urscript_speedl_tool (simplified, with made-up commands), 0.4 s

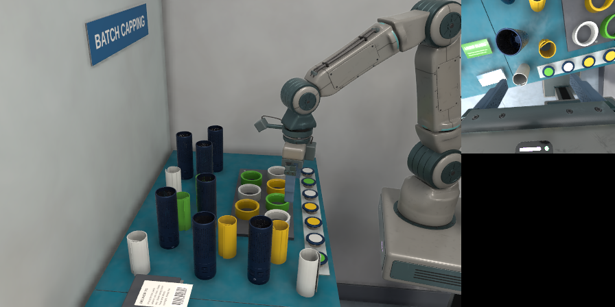R 154 498 872, 0 100 0, 28 0 96, 110. Base. Camera 756, 0 43 90, 100 0 0

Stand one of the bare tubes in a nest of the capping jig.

speedl(in_tool([0.000, 0.000, 0.000, 0.00, 0.00, 0.00]), a=5)
rq_move(0)
set_base([0.212, 0.012, 0.298])
